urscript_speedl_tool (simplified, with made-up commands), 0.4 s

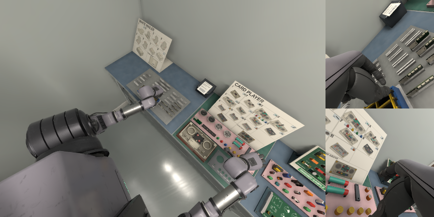R 488 731 31, 39 92 3, 89 -39 26, 96, tips 15 -12 123, 26 105 124, 5 106 125, -16 106 122, -40 102 103. L -36 779 470, -10 99 13, -72 2 -70, 0, tips 22 -36 124, 21 -57 125, 5 -36 73, -11 -33 67, -26 -32 63. Base. Camera 869, 0 90 43, 100 0 0

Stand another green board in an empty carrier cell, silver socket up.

right: speedl(in_tool([0.000, 0.000, 0.000, 0.00, 0.00, 0.00]), a=5)
right: rq_move(0)
right: set_thumb([0.000, 0.000, 0.000])
right: set_index([0.000, 0.000, 0.000])
right: set_middle([0.000, 0.000, 0.000])
right: set_ring([0.000, 0.000, 0.000])
right: set_little([0.000, 0.000, 0.000])
left: speedl(in_tool([0.053, -0.025, 0.075, -0.05, 0.46, 0.00]), a=5)
left: rq_move(255)
left: set_thumb([0.000, 0.000, 0.000])
left: set_index([0.000, 0.000, 0.000])
left: set_middle([0.000, 0.000, 0.000])
left: set_ring([0.000, 0.000, 0.000])
left: set_little([0.000, 0.000, 0.000])
set_base([0.000, 0.000, 0.000])
